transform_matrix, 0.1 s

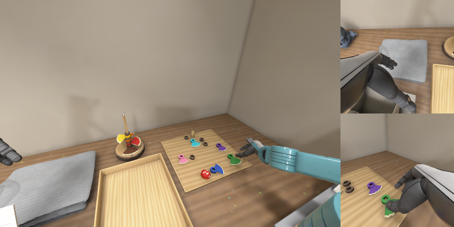R 345 -585 83, 61 7 -79, 14 -99 3, 24, tips 15 20 124, 15 74 125, 6 43 74. L 586 132 285, -31 -40 -86, -79 -40 47, 96, tips 15 12 123, 21 -106 124, 4 -106 125. Base. Head -36 28. Camera 175 -53 530, 72 -51 -47, -58 -81 0
right matrix: 0.778 0.142 0.611 0.345 0.128 -0.989 0.067 -0.585 0.614 0.026 -0.789 0.083; gripper: 0.024; thumb: 0.015 0.020 0.124; index: 0.015 0.074 0.125; middle: 0.006 0.043 0.074
left matrix: 0.530 -0.790 -0.309 0.586 -0.826 -0.399 -0.398 0.132 0.191 0.466 -0.864 0.285; gripper: 0.096; thumb: 0.015 0.012 0.123; index: 0.021 -0.106 0.124; middle: 0.004 -0.106 0.125
base: 0.000 0.000 0.000
head: -0.621 0.492

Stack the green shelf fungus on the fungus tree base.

right matrix: 0.780 0.132 0.612 0.335 0.118 -0.991 0.063 -0.600 0.614 0.023 -0.789 0.066; thumb: 0.015 0.019 0.124; middle: 0.006 0.044 0.074
left matrix: 0.530 -0.790 -0.309 0.586 -0.826 -0.400 -0.397 0.131 0.190 0.466 -0.864 0.284
